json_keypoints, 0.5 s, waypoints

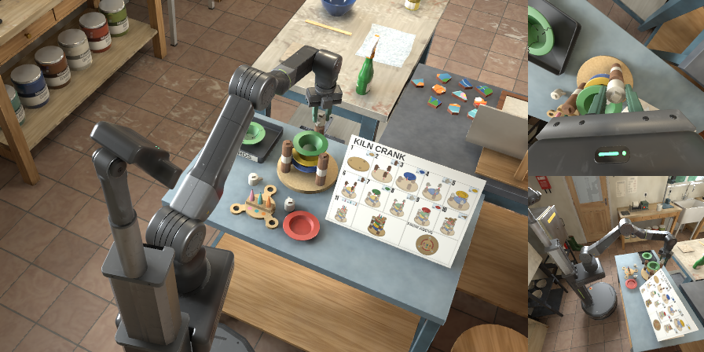R 712 -296 192, 0 0 -100, 40 -92 0, 32. Base. Camera -767 -372 1531, 65 12 -75, 21 -98 3
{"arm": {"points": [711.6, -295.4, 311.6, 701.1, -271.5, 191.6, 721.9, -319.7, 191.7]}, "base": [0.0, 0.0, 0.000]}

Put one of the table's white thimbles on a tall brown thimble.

{"arm": {"points": [711.9, -295.1, 300.4, 703.1, -275.6, 180.5, 720.3, -314.5, 180.4]}, "base": [0.0, -0.1, 0.000]}
